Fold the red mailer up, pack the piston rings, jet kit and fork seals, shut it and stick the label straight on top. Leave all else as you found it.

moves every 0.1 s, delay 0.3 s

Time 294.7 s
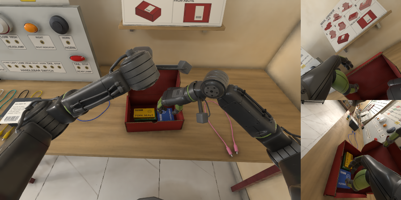C547 R522612343498598519404493528025t515531624i524577626m506564625r490541566l479539559e599597293 L496573362497591541505541409054t515487625i524418626m506418625r490460566l479461560e431577309

R519502498502509516500t500504500i500494500 L497491527483500499500e508462504
R518504504503509516500i500496500m500498500 L497497526486500499500e513472503
R517505509503508516500t501504499i500498500m500498499 L497499520490500499500e512486501
R516506511504508515500t502514495i499493498m499493497r500500498l500500498 L499500509e506495500
R514507509504507513500t500504499i500498499m500498499r499500500l500499500
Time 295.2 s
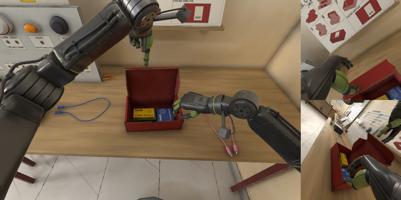C547 R531611339473593524418465544010t515534624i524561625m506558625r490541566l479539559e614598271 L495565373499600508506508401059t515490625i524416626m506416625r490460566l479461560e435554314

R509511504503504508500t501509497i499495498m500496498r500500498l500500498
R504510502501502503500t501513495i499493498m500494498r500500497l501500497
R500505501t501512495i499494498m500494497l501501497
R499504500t499491503i500502501m500505502r500500502l500500502
R499504500500500499500i500503501r500500502l500500502
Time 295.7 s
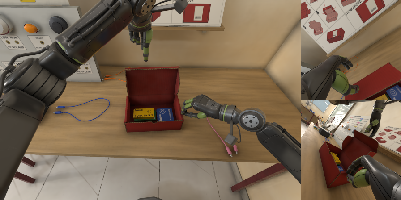C547 R538615344456583533433445550000t516544622i523555624m506553623r490540564l478539558e615600256 L495565377499600502506502400059t515490625i524416626m506416625r490460566l479461560e438549314

Ri500503502r500500502 L499500500
Rr500500502l500500501
Ri500500501
Rl500500501
L497499499
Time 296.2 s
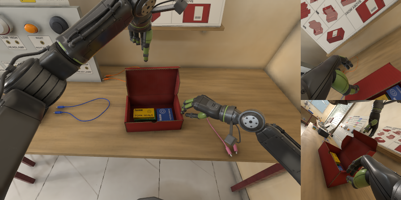C547 R538616345456583534434444550006t515537624i524559626m506557625r490540565l479539558e615601256 L495565377499600502506502400059t515490625i524416626m506416625r490460566l479461560e438550314

Ri500499499
hold
Ri499498499
L499498498
Ri499497499
R498505499 L499499499
